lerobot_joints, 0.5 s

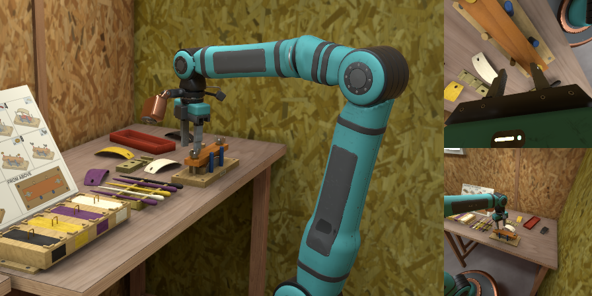R joints 35 -17 116 0 80 -81, 407 -244 93, 0 0 -100, -71 70 0, 50. Camera 78 1524 590, 13 -95 -27, -99 -14 3
{"j1.pos": 35.3, "j2.pos": -16.7, "j3.pos": 116.0, "j4.pos": 0.3, "j5.pos": 80.5, "j6.pos": -80.7, "grip.pos": 45}

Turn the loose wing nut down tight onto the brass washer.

{"j1.pos": 31.8, "j2.pos": -19.0, "j3.pos": 117.8, "j4.pos": -0.1, "j5.pos": 80.7, "j6.pos": -92.5, "grip.pos": 45}
